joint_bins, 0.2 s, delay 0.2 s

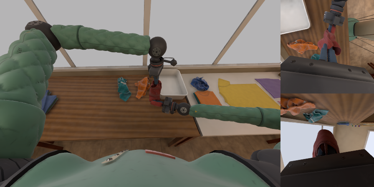R joints 48 66 -93 129 -84 -8 118, 525 -114 177, 41 88 -24, -90 35 -27, 4. L joints 93 23 -94 121 93 -79 -17, 550 -105 376, -6 -12 -99, -91 41 1, 4. Torso joints 842. Base. Head 0 52. Camera 138 -4 794, 61 0 -79, 0 -100 0

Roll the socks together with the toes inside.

128 128 128 128 128 129 129 0 128 128 128 128 128 128 128 5 128 128 128 128 128 128
